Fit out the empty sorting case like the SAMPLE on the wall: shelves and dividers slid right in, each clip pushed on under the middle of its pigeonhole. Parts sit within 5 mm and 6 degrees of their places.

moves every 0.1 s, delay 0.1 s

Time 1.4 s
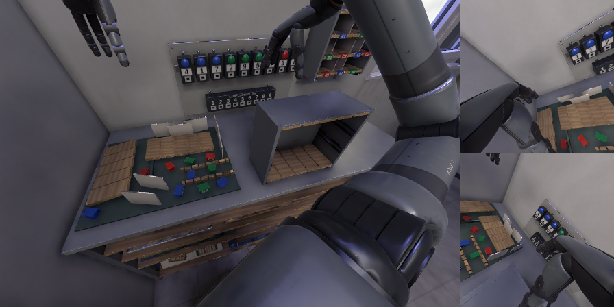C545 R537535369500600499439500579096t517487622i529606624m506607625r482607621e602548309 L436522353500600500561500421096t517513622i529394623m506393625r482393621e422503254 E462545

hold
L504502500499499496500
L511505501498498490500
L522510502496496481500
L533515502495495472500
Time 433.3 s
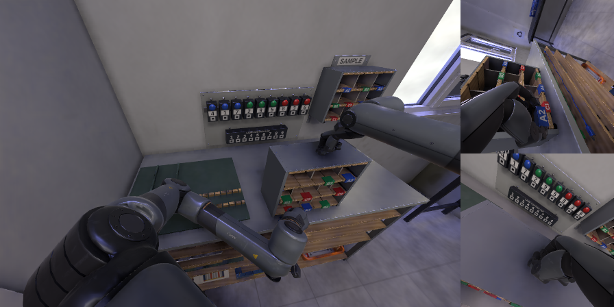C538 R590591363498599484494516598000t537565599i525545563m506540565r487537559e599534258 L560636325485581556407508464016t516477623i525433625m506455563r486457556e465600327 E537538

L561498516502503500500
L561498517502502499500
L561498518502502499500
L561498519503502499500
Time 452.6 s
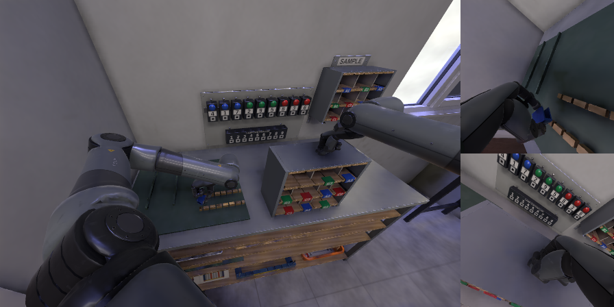C538 R590591363498599484494516599000t537565600i525544563m506540565r487537559e599534258 L473640357485594470592502461007t516470623i525438625m506456563r487458556e425562332 E537538

L531501548501531500500e519505510
L535507546501532501500
L536512541502531502500
L534515536502531503500
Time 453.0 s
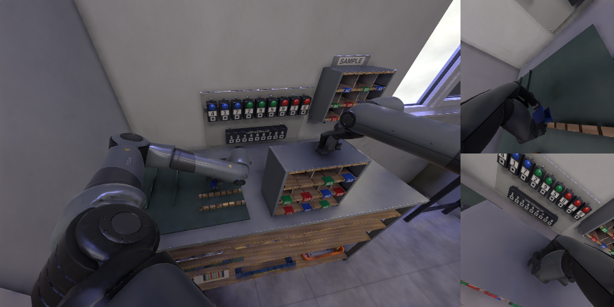C538 R590591363498599484494516599000t537565599i525544563m506540565r487537559e599534258 L486641376473594481564504424007t516470623i525438625m506455563r486457556e435565336 E537538

L529518529502529502500
L524521523502525501500
L516523516501517501500
L508523508
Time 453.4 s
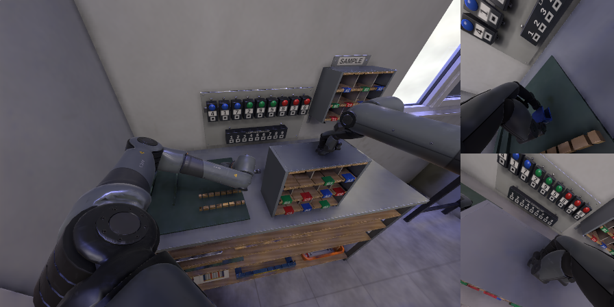C538 R590591363498599484494516599000t537565599i525544563m506540565r487537559e599534258 L495648386465594494533507406007t516470623i525438625m506455563r486457556e441569338 E537538

Rt499486514 L503520504e504505500
L502514503
L502508503t502493499i499508498
Lt500499500i500501500
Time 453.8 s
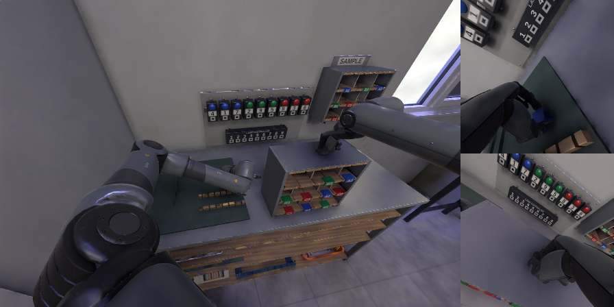C538 R590591363498599484494516598000t537565599i525544563m506540565r487537559e599534258 L495653386465594495532507406007t516470623i525438625m506455563r486457556e442571338 E537538

Lt500501500i500499500
Lt500501500i500498500
Lt500502500i500498500
Lt500503500i500497500
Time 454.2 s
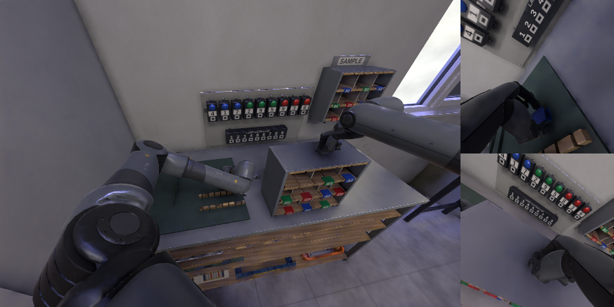C538 R590591363498599484494516598000t537565599i525544563m506540565r487537559e599534258 L495653386466594495532507406010t516472624i525436625m506455563r486457556e442571338 E537538

Lt501508500i501490500m500501504r500502504
Rt500486515 Lt501509500i501489500m500500506r500501505
Li501492500m500499507r500501505
Lt500503500i500497500m500500506r500501506
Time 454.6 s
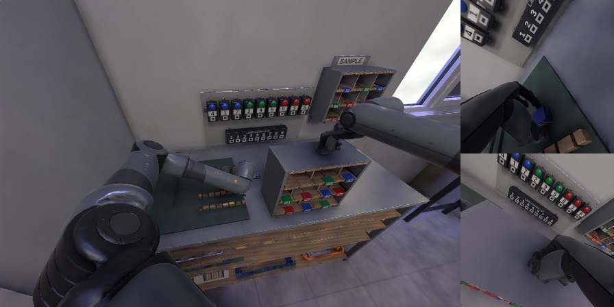C538 R590591363498599484494516598000t537565599i525544563m506540565r487537559e599534258 L495653386466594495532507406024t517481624i526425625m506456569r487458560e442571338 E537538

Lm500500505r500501505
Lm500501504r500501504
Lr500501502
hold
Lm500500501r500500501
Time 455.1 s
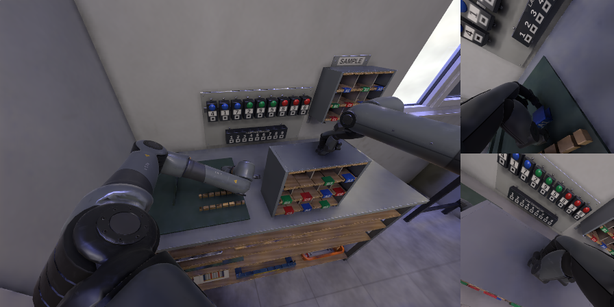C538 R590591363498599484494516599000t537565600i525544563m506540565r487537559e599534258 L495653386466594495532507406025t517482624i526425625m506456575r487460566e442571338 E537538

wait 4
L502504504
hold
L502504503
hold
hold
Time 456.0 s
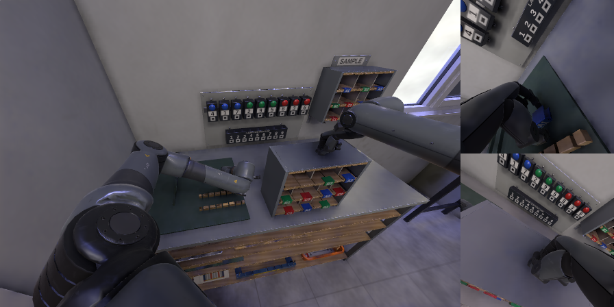C538 R590591363498599484494516599000t537565600i525544563m506540565r487537559e599534258 L495653386466594495532507406025t517482624i526425625m506456575r487460567e442571338 E537538

L502498503
L502491503500501500500t500502500i500499500
L502484503500506501500t500506500i500495500
Ri500500501 L502481501500513501500
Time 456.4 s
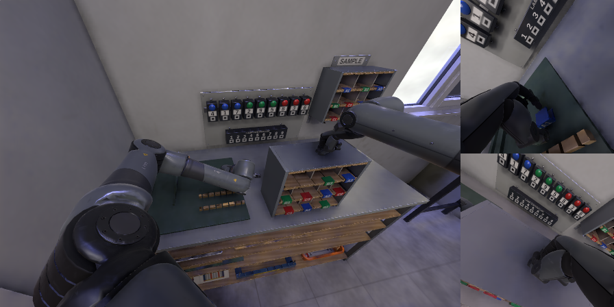C538 R590591363498599484494516599000t537565600i525544563m506540565r487537559e599534258 L495650386466594496530507405026t517483624i526424625m506456575r487460567e441570338 E537538

Rt499485514 L502484500500521501500
L502490499501527502500
L502495498502530503500
L502497499503530502500e477482490
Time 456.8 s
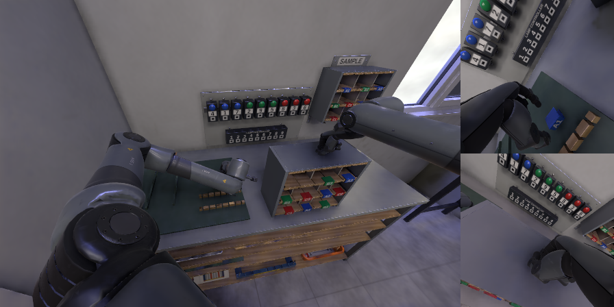C538 R590591363498599484494516599000t537565599i525545563m506540565r487537559e599534258 L495643385465593510497510401033t517488624i527420625m506456575r487460567e432563336 E537538

L502499500503530502500
L502501501504530502500
L501503501504530503500
L501503502505530503500
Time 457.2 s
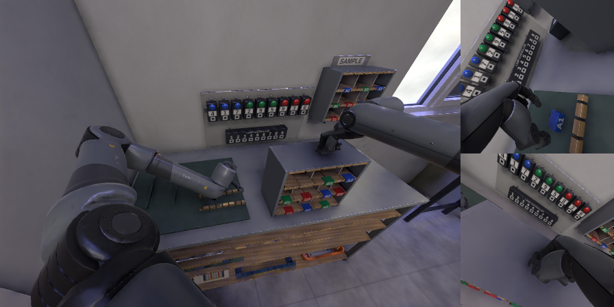C538 R590591363498599484494516598000t537565599i525545563m506540565r487537559e599534258 L495641384471590531453515413033t517488624i527420625m506456575r487460567e423556331 E537538

L501504501505530503500
Rt500485515 L501506500505530505500
L502508499505529506500
L503509498505527507500
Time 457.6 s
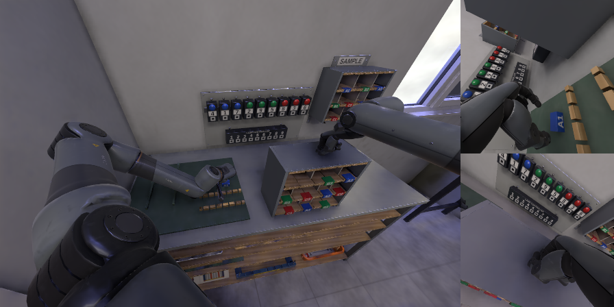C538 R590591363498599484494516598000t537565599i525545563m506540565r487537559e599534258 L496641383484585550418517445033t517488624i527420625m506456575r487460567e416551325 E537538

L502508498504521507500
L502507500502514505500
L503505502
L502504503500502501500
